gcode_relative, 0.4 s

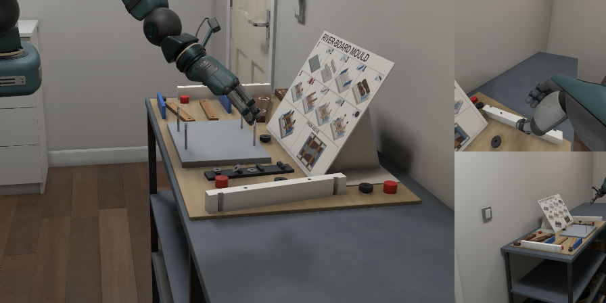R 513 -478 1058, 62 1 -79, 2 -100 0, 36, tips 15 21 125, 21 72 125, 4 72 125. Base. Camera 73 -1604 1405, 31 89 -34, 94 -33 2

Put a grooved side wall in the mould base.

G91 G1 X0.2 Y-0.2 Z-34.7 A0.0 B0.0 C0.0 S36.2
